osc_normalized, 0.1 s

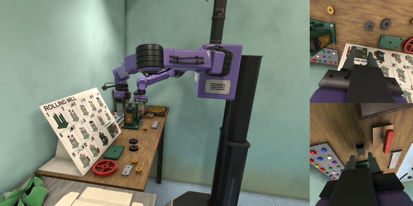R 489 -214 59, 1 21 -98, -100 4 0, 40. L 510 129 154, 0 0 -100, 2 100 0, 39. Base. Camera 214 1000 452, 13 -96 -25, -99 -15 4

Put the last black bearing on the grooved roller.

[0.000, 0.000, 0.000, 0.000, 0.000, 0.000, 0.15, 0.000, 0.000, 0.000, 0.000, 0.000, 0.000, 0.17, 0.000, 0.000, 0.000]
